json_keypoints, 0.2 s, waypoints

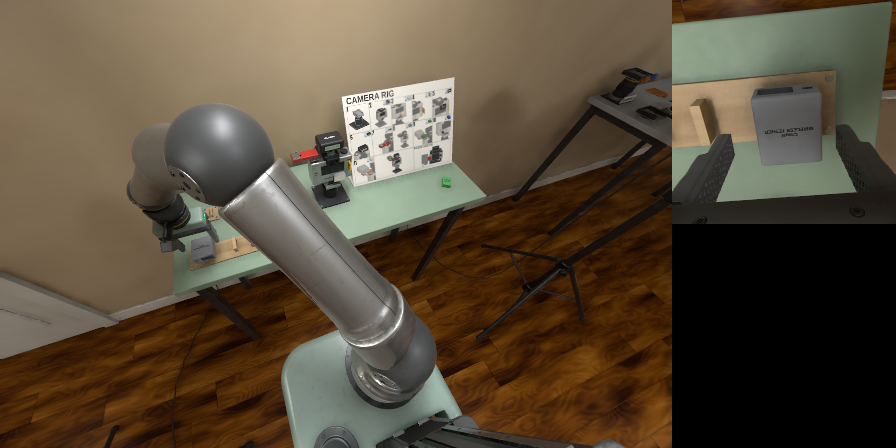R 482 353 74, 9 0 -100, 1 100 1, 80. Base. Camera 1 124 665, 56 -21 -81, -35 -94 0
{"arm": {"points": [471.7, 352.7, 193.7, 481.9, 303.3, 73.9, 482.7, 403.0, 74.4]}, "base": [0.0, 0.0, 0.000]}

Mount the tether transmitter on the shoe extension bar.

{"arm": {"points": [470.4, 355.2, 174.7, 480.6, 305.9, 54.9, 481.6, 405.6, 55.4]}, "base": [-0.6, 0.0, 0.000]}
